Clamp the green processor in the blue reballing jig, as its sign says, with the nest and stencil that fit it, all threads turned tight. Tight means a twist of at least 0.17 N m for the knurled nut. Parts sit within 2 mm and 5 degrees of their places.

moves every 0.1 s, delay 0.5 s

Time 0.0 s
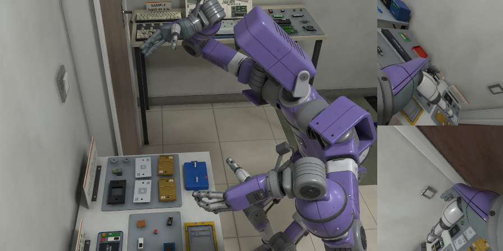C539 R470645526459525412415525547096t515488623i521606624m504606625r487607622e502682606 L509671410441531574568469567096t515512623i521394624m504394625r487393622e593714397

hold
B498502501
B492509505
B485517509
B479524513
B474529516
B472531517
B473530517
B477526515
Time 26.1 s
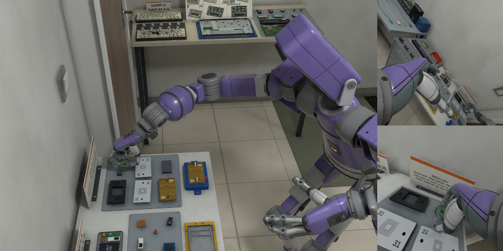C539 R441747497490597477401493513016t518526607i518567608m506545564r490542558e514710566 L547671392435531569562469572096t515512623i521394624m504394625r487393622e631714388

R531501497502525496500e493457476
R534499498501528496500e496448472
R542499497501536495500e500448465
R548499497502543495500e504459462 Le500501500
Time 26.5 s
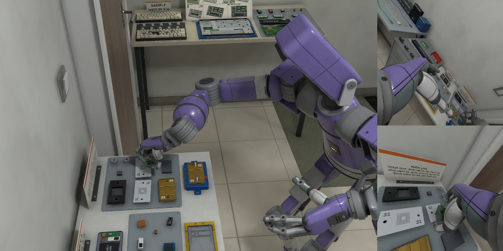C539 R462745495481598489427493568016t518526607i518567608m506545564r490542558e511707554 L547671392435531569562469572096t515512623i521394624m504394625r487393622e631714388

R550499497501546495500e505472466 Le499502500
R543498497500545494500e506479475 Le498500500
R532499497499544494500e506481483
R521499497498544495500t499503499e504487491
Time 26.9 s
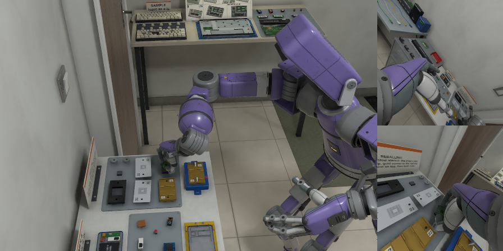C539 R476745494482598498459494591016t518526607i518567608m506545564r490542558e509688542 L547671392435531569562469572096t515512623i521394624m504394625r487393622e632714388

R510499498497544496500e501496502
R503499499496545496500e497505509
R500500500496545496500
R499500500496543497500
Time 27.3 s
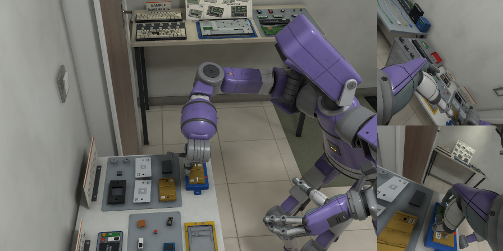C539 R496745494490599508522494597016t518526607i518567608m506545564r490542558e511678532 L547671392435531569562469572096t515512623i521394624m504394625r487393622e631714388

R500500500496541498500
R500500500497535499500
R500502501498524500500
R500504501499514500500
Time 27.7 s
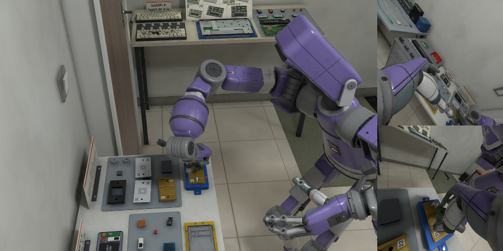C539 R500745493500600507576495565016t517525607i518567608m506545564r490542558e511678535 L547671392435531569562469572096t515512623i521394624m504394625r487393622e631714388

R500506500499506500500
R500509500
R500510500
R500509500
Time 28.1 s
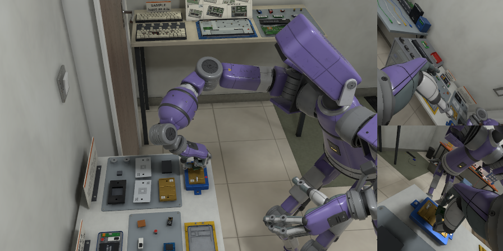C539 R500745493505600501599495516016t517525607i518567608m506545564r490542558e510681545 L547671392435531569562469572096t515512623i521394624m504394625r487393622e631714388

R500506500
R500504500
hold
hold
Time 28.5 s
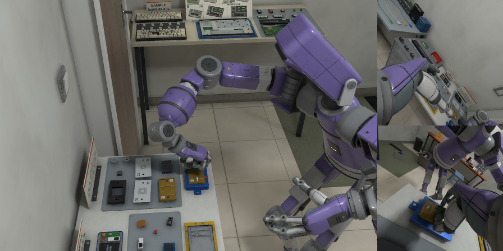C539 R500748493505600500600495507016t517525607i518567608m506545564r490542558e510682547 L547671392435531569562469572096t515512623i521394624m504394625r487393622e631714388

hold
hold
hold
hold
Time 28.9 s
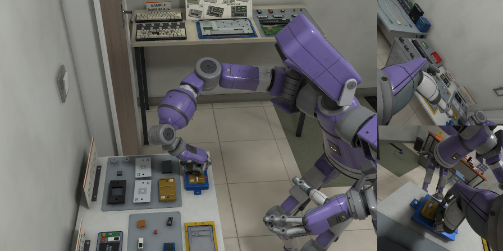C539 R500751493505600500600495507016t517525607i518567608m506545564r490542558e510683546 L547671392435531569562469572096t515512623i521394624m504394625r487393622e631714388

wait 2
R500500499502501502500
R500500498504501505500
R501501498505501505500
R501502499503501503500
R500503499
R500503499501500501500
R500503500
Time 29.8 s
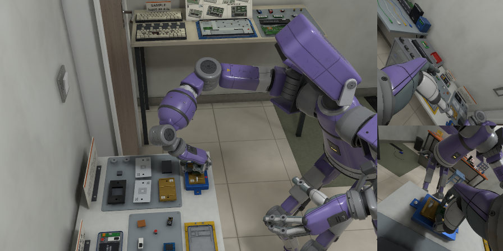C539 R500751493501600502600499507016t517525607i518567608m506545564r490542558e510682546 L547671392435531569562469572096t515512623i521394624m504394625r487393622e631714388

R500503500500500500500
R500504500
hold
R500504501
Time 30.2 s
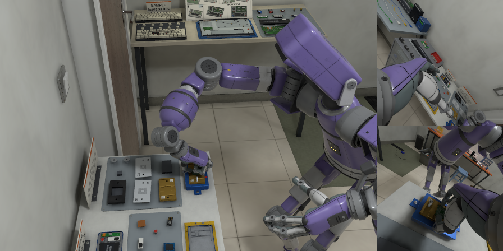C539 R500752493498600505600501506016t517525607i518567608m506545564r490542558e510682545 L547671392435531569562469572096t515512623i521394624m504394625r487393622e631714388

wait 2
R500503500
R500501500
R500500501
R500499501
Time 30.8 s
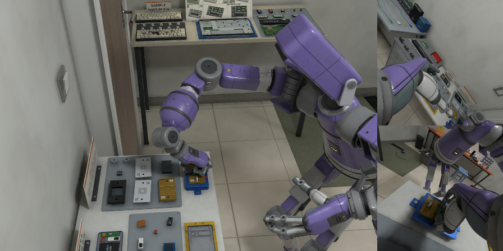C539 R500752493498600506600502506016t517525607i518567608m506545564r490542558e510682545 L547671392435531569562469572096t515512623i521394624m504394625r487393622e631714388

R500499501
R500499501
R499500502501500500500
R499500501503500500500
R500501500505500500500
R500501500505500500500
R500501500504500501500
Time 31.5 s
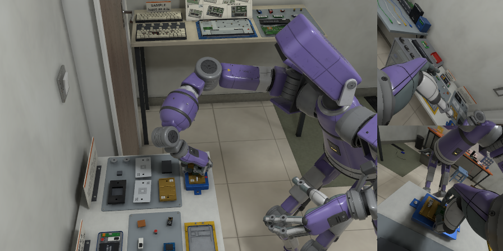C539 R500752493498600506600501506016t517525607i518567608m506545564r490542558e510682545 L547671392435531569562469572096t515512623i521394624m504394625r487393622e631714388

hold
R500501500501500500500
hold
hold
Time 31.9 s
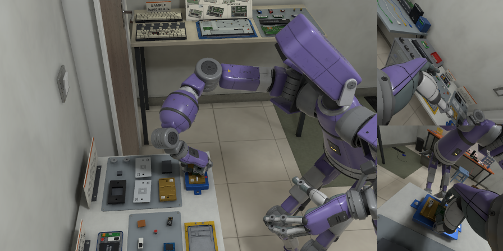C539 R500752494498599511600501506016t517525607i518567608m506545564r490542558e510682543 L547671392435531569562469572096t515512623i521394624m504394625r487393622e631714388

Rt500503498i501496499
R500500500t500501500i500499500
Rt500499500i500501500
Rt500498500
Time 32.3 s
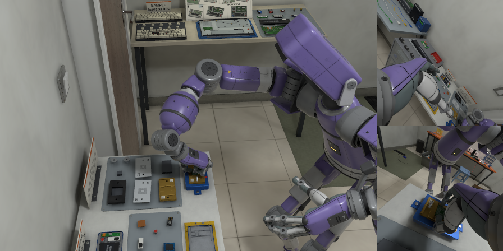C539 R500752494498599513600501506016t517525607i518566608m506545564r490542558e510682541 L547671392435531569562469572096t515512623i521394624m504394625r487393622e631714388

R500498500t500497500i500503500
R500496500i499503500
R500491500t499495500i499506500m500499503r500499502
R500486500t499495499i499507500m500499506r500499505
R500482500i499506500m500499507r500499506
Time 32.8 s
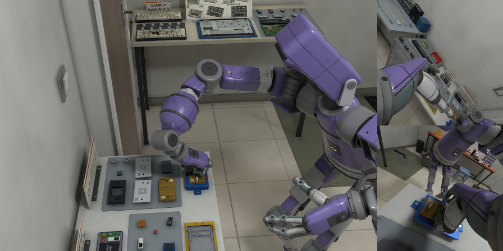C539 R500752494498599513600501506016t517525607i518567608m506545564r490542558e510682541 L547671392435531569562469572096t515512623i521394624m504394625r487393622e631714388

R498481500499500500500m500500506r500499505
R495482501495500499500m500500504r500499503
R491485501491499499500r500500502
R491491502491499499500
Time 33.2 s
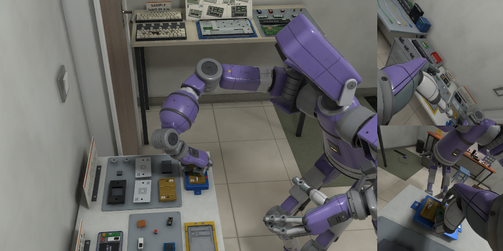C539 R500749494498599513600501506023t517520607i517572608m506544566r490541559e510680542 L547671392435531569562469572096t515512623i521394624m504394625r487393622e631714388

R492495501493500499500m500500501
R496499501496500499500
hold
hold
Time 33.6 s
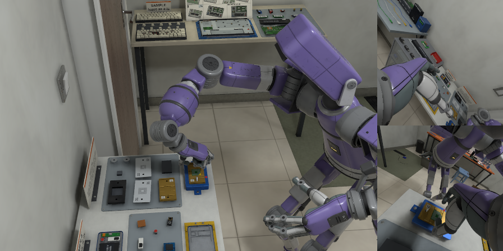C539 R498741494499600509600501506028t516517606i516576608m506544573r490540565e510678545 L547671392435531569562469572096t515512623i521394624m504394625r487393622e631714388

hold
Rt500500501i500501502m500500501
Rt501496508i500507510m499501511
Rt503486515i502518516m499514535
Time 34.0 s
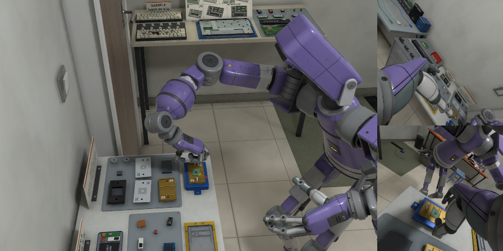C539 R496739494500600500600500506028t516517606i516576608m506544574r490540566e510678547 L547671392435531569562469572096t515512623i521394624m504394625r487393622e631714388

Rt498477515i505524513m499537546
Rt499476508i507519505m501557536
Rt498486502i504507501m501543515
Rt499494499i503503500m501526502
Rt499498500m501511500
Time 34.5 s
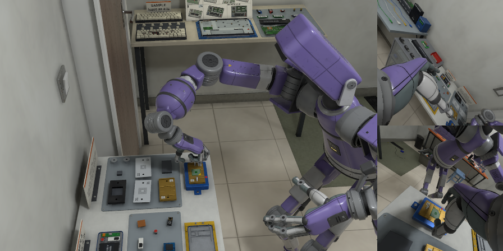C539 R496740494500600500600500506039t518512615i516586619m505545590r490540566e510678547 L547671392435531569562469572096t515512623i521394624m504394625r487393622e631714388

hold
Rm500503500
R500500500500496500500t500505501i500495501m500494499
R500500500500489500500t500511502i500489501m500488500
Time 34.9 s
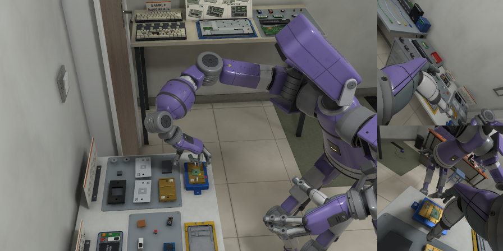C539 R496740494500600500600500506096t516489624i522605625m506600625r490540566e510678547 L547671392435531569562469572096t515512623i521394624m504394625r487393622e631714388

R500500499500477500500t500514502i500488501m500488500
R500500499500464500500t500511501i500489500m500488500e501495476
R500500499501454500500i500496500m500495500
R500500500501450500500i500497500m500495500
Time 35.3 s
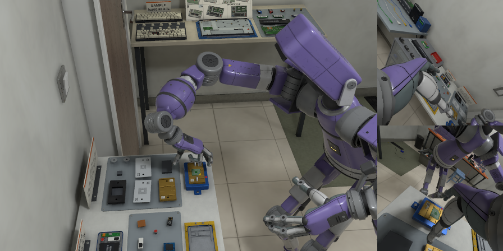C539 R496739494500600500600500508096t515489623i523604625m506604625r490540566e510678547 L547671392435531569562469572096t515512623i521394624m504394625r487393622e631714388

R497501499500447500500t500502498i500496500m500497500e504489481
R491500496500447500500t500497500i500498500e506484484
R482499492500446500500t500503500i500495499m500495499r500500498e506485484
R473500487500447500500i500499500m500499500r500500501
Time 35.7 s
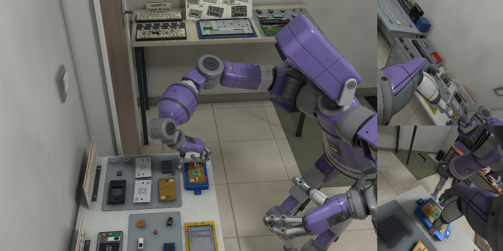C539 R496739494500600500585500553071t515504626i523590626m506590625r490540566e511677539 L547671392435531569562469572096t515512623i521394624m504394625r487393622e631714388

R465500484500447500500m500499500r500499500
R460500482500448500500t500498499m500502500r500500501
R457500480499447500500t500499500i500499500m500501500
R456501480499446501500t500504500i500497500m500498500r500500499
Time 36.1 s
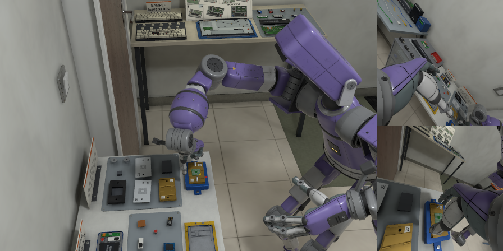C539 R492740492500600500523500597068t515503625i523586625m506586625r490540565e513672532 L547671392435531569562469572096t515512623i521394624m504394625r487393622e631714388

R457502481499446501500t500503500i501500500m500499500r500500501
R458505481499447500500t500501500i500501500m500501500r500500501
R462509483499450500500r500500501
R470512487499458501500
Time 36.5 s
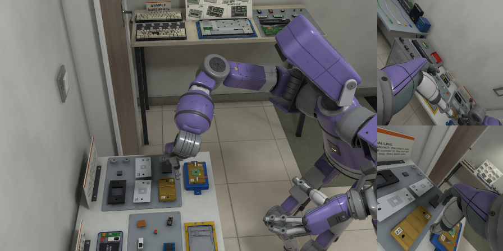C539 R476739484501600500448500586066t515505624i523586626m506586625r490540566e513671530 L547671392435531569562469572096t515512623i521394624m504394625r487393622e631714388

R481513492498471501500
R490513496498484500500
R496511499498494500500
R499509500
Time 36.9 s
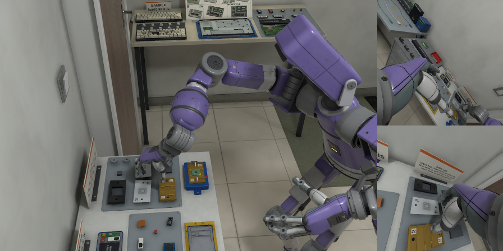C539 R459741476501600501403501526063t515508625i524586626m506586625r490540566e512673537 L547671392435531569562469572096t515512623i521394624m504394625r487393622e631714388

R500506500
R500502500500500500500
hold
R500500500
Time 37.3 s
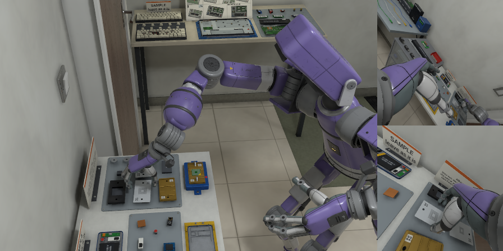C539 R453746474500600500400500497064t515508625i523586626m506586625r490540566e510678541 L547671392435531569562469572096t515512623i521394624m504394625r487393622e631714388

hold
R500502500
R500505500500500501500
R500508500500500502500
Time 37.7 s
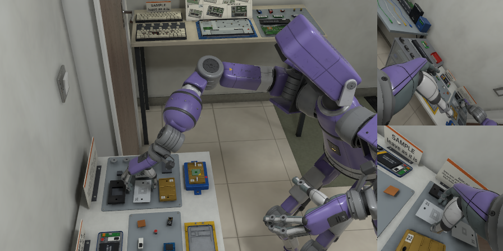C539 R453748474500600500400500497064t515508625i523586626m506586625r490540566e510678541 L547671392435531569562469572096t515512623i521394624m504394625r487393622e631714388

R501509500
R500509500
R500508500
R500507500
R500504500
R500504500
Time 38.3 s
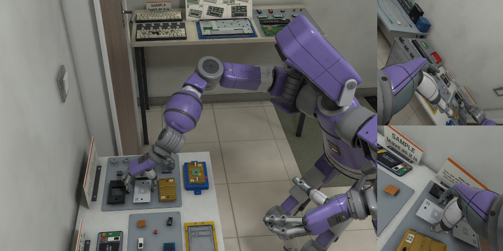C539 R453750474498600500400498497064t515508625i523586626m506586625r490540566e510679541 L547671392435531569562469572096t515512623i521394624m504394625r487393622e631714388

R500504500500500501500
hold
hold
Rt500502500i500498500m500497500
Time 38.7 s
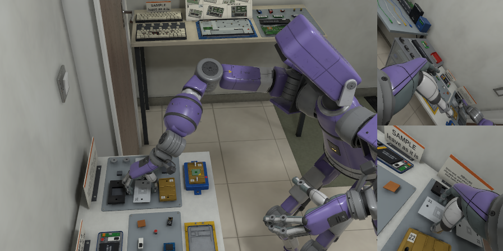C539 R453753474498600500400498497064t515508625i523586626m506586625r490540566e510681540 L547671392435531569562469572096t515512623i521394624m504394625r487393622e631714388

Rt500504500i500496500m500495500
Rm500495500
Rt500505500i500496500m500495500
Ri500495500m500495500
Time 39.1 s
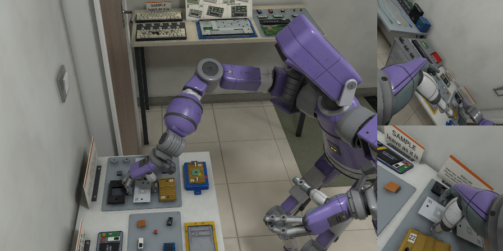C539 R453753474498600500400498497064t515507625i523586626m506586625r490540566e510681540 L547671392435531569562469572096t515512623i521394624m504394625r487393622e631714388

Ri500495500m500495500
Rt501505500i500495500m500495500
Rt501500500i500495500m500500501
Rt501502500i500499500m500499500
Rt501507500i500498499m500498499r500500498
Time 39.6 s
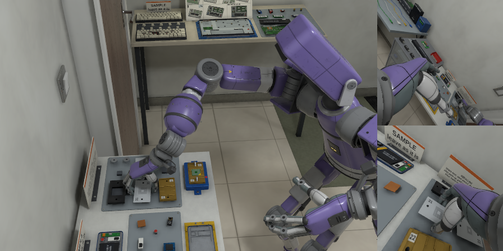C539 R454753474498600500400498497058t514508624i523581626m506580625r490540566e510681540 L547671392435531569562469572096t515512623i521394624m504394625r487393622e631714388

Rt501509500m500497499r500500497
Rt501510500i500497499m500497499r500500497
Ri500497500r500500497
Rr500500497
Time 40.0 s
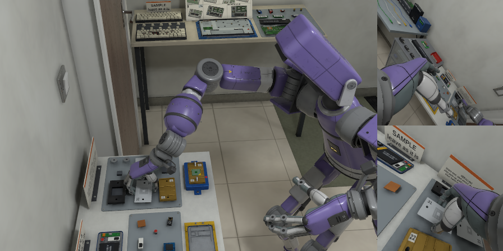C539 R453753474498600500400498497054t515508624i524576626m506577626r490540566e510681540 L547671392435531569562469572096t515512623i521394624m504394625r487393622e631714388

Rr500500497
Rt501512499i500496499m500496499r500500497
Rt501519498i499493499m500493498r500501498
Rt502524498i499491499m500491498r500501498
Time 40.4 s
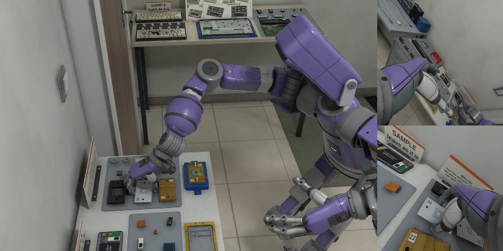C539 R454753474498600500400498497053t514508624i524576625m506576625r490540563e510681540 L547671392435531569562469572096t515512623i521394624m504394625r487393622e631714388

R499501501i499491499r500501498
R499500501i499490499m499490498r500501498
R499498501t501523497i499489498
R499497500r500501499
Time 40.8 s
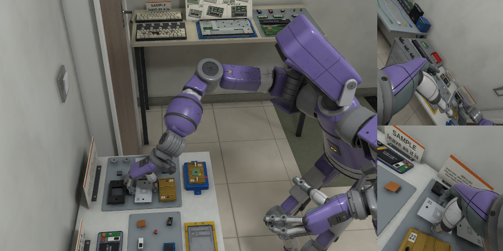C539 R454753474498600500400498497053t514508624i524576625m506576625r490540559e510681540 L547671392435531569562469572096t515512623i521394624m504394625r487393622e631714388

R499496500
R500496500
R500497500
hold
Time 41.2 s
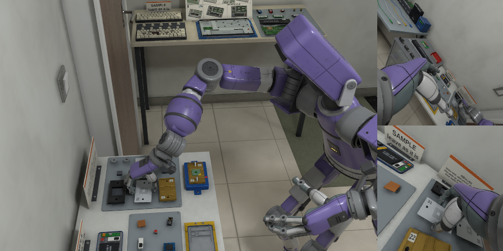C539 R454753474498600500400498497051t515510625i524576626m506576625r490542557e510680541 L547671392435531569562469572096t515512623i521394624m504394625r487393622e631714388

hold
hold
R500497500
R501493500
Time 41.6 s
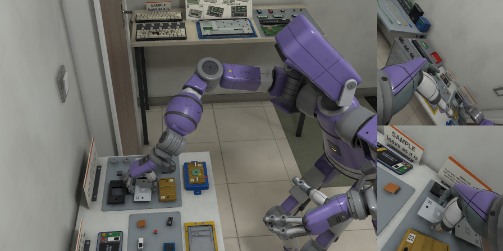C539 R453751474497600500400497497051t514510624i524576625m506576625r490543556e510680541 L547671392435531569562469572096t515512623i521394624m504394625r487393622e631714388

R502489501e502490502
R506486502
R514483505
R524483510500499499500
R535486514e503492527
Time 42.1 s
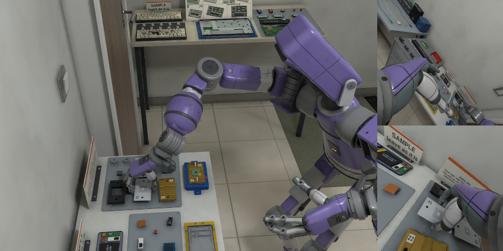C539 R453750474497600500400497497051t514510624i524576625m506576625r490543556e510679541 L547671392435531569562469572096t515512623i521394624m504394625r487393622e631714388

R544489517500499499500e503499533
R548494519e504500531
R550498520500499499500
R551500520e504506527
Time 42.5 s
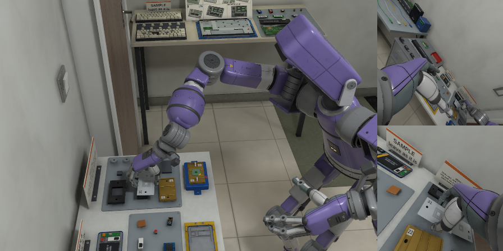C539 R459743476498600500400498496051t514510624i524576625m506576625r490543556e511674546 L547671392435531569562469572096t515512623i521394624m504394625r487393622e631714388

R548500518500499499500
R540501516
R531501512501499498500
R519503507
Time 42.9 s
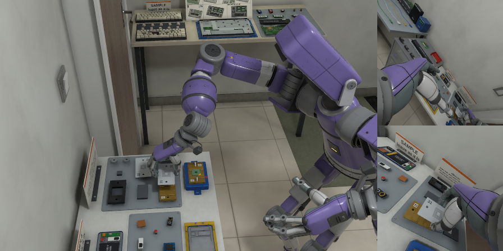C539 R479740484498600499400498495051t514510624i524576625m506576625r490543556e513673559 L547671392435531569562469572096t515512623i521394624m504394625r487393622e631714388

R510505504
R504507502
R501507500
R500506500
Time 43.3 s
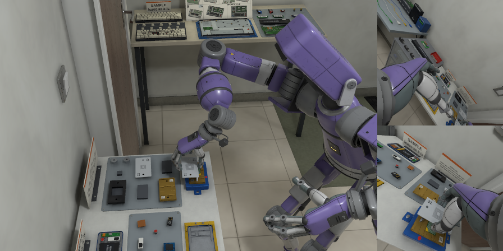C539 R496740491498600499400498494051t514510624i524576625m506576625r490543556e514675567 L547671392435531569562469572096t515512623i521394624m504394625r487393622e631714388

R499504500
hold
R500501500
hold
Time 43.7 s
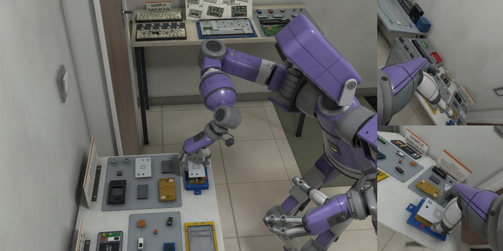C539 R499743492500600500400500493051t514510624i524576625m506576625r490543556e514676567 L547671392435531569562469572096t515512623i521394624m504394625r487393622e631714388

hold
hold
hold
hold
hold
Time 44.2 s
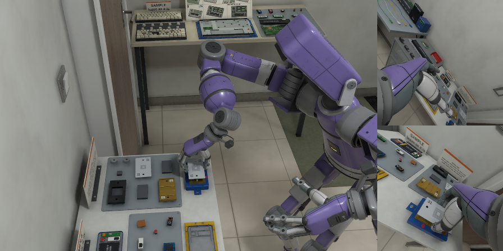C539 R498744492500600500400500493051t514510624i524576625m506576625r490543556e514677567 L547671392435531569562469572096t515512623i521394624m504394625r487393622e631714388

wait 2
R500500500500499501500
R500501500
R500502500
R500502500
R500502500
R500502500
R500502500
hold
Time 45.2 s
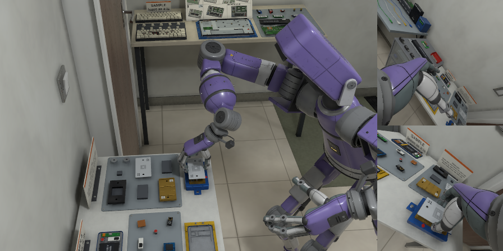C539 R498744492499600500400499493051t514510624i524576625m506576625r490543556e514677567 L547671392435531569562469572096t515512623i521394624m504394625r487393622e631714388

hold
hold
R500502500
R500505500
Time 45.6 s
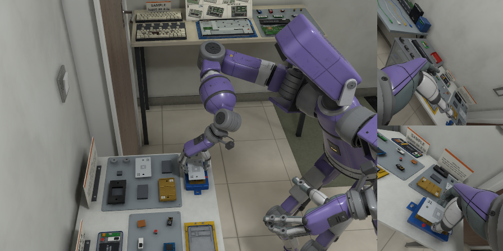C539 R498745492499600500400499493051t514510624i524576625m506576625r490543556e514677567 L547671392435531569562469572096t515512623i521394624m504394625r487393622e631714388

R500506500
R500506500
R500505500
R500504500
hold
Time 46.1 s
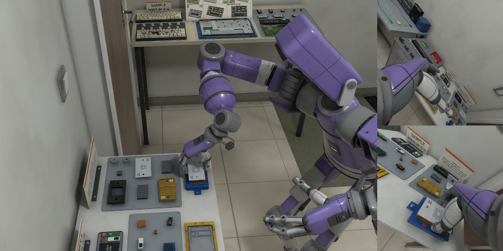C539 R498746492499600500400499493051t514510624i524576625m506576625r490543556e514678566 L547671392435531569562469572096t515512623i521394624m504394625r487393622e631714388

R500501500
hold
R500501500
hold
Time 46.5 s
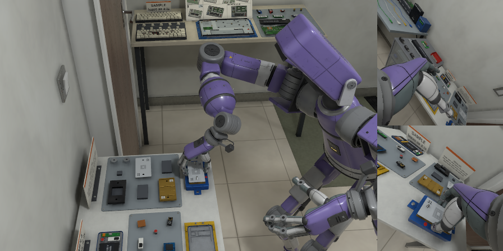C539 R498748492499600500400499492051t514510624i524576625m506576625r490543556e513679566 L547671392435531569562469572096t515512623i521394624m504394625r487393622e631714388

hold
Rt500511499i499494499m500494499
Rt501500500i500499500m500499500
R500500500t500499500i500501500m500501500
R500499500t500499500i500502500m500502500
R500496500t500499500i500503500m500503500
R500491500t500498500i500503500m500503500
R500487500t500494500i500510500m500510500r500499503e502492503
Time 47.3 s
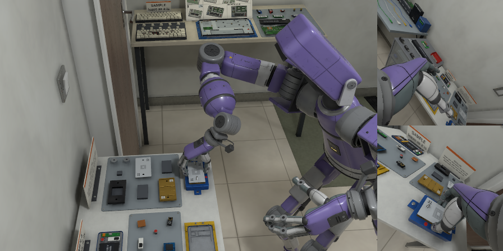C539 R498749492499600500400499493052t514510624i523576625m506576625r490543556e513679566 L547671392435531569562469572096t515512623i521394624m504394625r487393622e631714388

R499485499t500496500r500498506e503489501
R496486499t501500500r500498506e502493502
R491488497r500499506e501496501
R480492494e500496498
